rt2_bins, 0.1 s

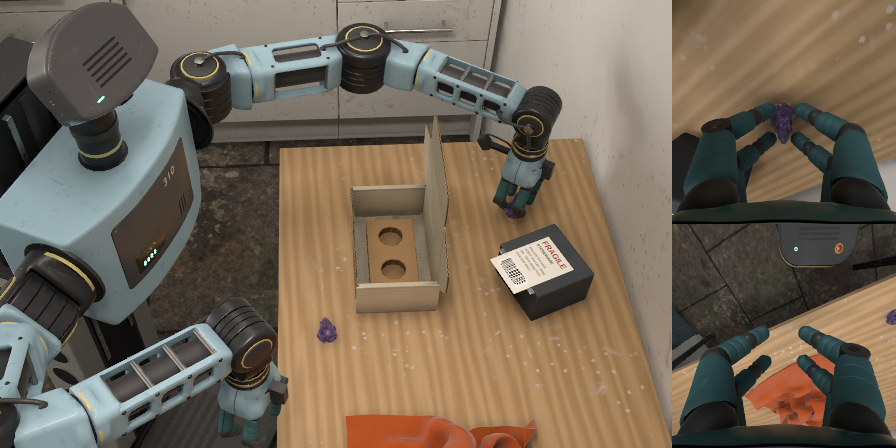R 362 -193 937, 0 0 -100, 0 100 0, 29, tips 19 -23 131, 19 23 131, -19 23 131, -19 -23 131. L 585 419 829, 0 0 -100, 17 98 0, 19, tips 19 19 129, 19 -16 129, -19 -16 129, -19 16 129. Base. Camera 685 -646 2039, -25 58 -78, 92 38 -1

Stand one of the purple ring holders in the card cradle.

0 128 128 128 128 128 128 188 128 128 128 128 128 128 128 128 128 128 128 128 128 128 125 128 128 128 182 128 128 128 128 128 128 128 128 128 128 128 128 128 128 128
